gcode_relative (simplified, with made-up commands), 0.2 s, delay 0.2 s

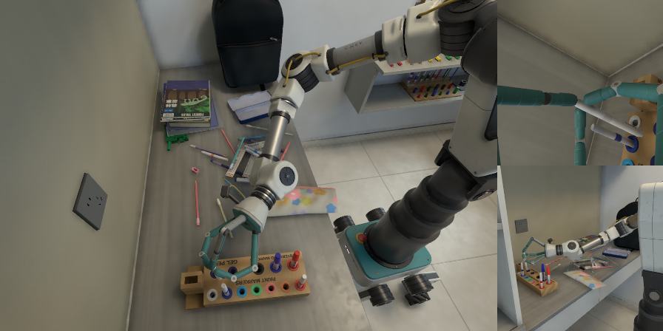R 695 97 154, 74 67 -6, -5 -3 -100, 9, tips 0 -10 167, 10 6 167, -9 6 167. Base. Camera 622 250 697, -12 -60 -79, -97 23 -3

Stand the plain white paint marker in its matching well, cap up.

G91 G1 X2.5 Y1.4 Z-1.2 A0.0 B0.0 C0.0 S0.0
